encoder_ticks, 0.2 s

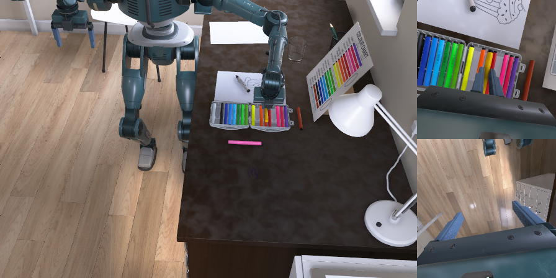R joints 114 52 -88 108 -69 105 -120, 400 -221 1064, -1 -1 -100, 0 100 -1, 110. L joints 69 63 -78 71 86 -106 7, 403 479 812, -44 1 -90, 1 100 1, 12. Torso joints 328. Base. Camera 1757 321 1937, -72 -4 -70, -6 100 1
3343,2634,1050,3279,1266,3248,680,110,2837,2767,1155,2859,3032,841,2133,12,328,0,0,2048

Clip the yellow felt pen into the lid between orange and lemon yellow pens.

3343,2634,1050,3279,1266,3248,680,110,2820,2785,1132,2881,3043,882,2130,7,328,0,0,2048
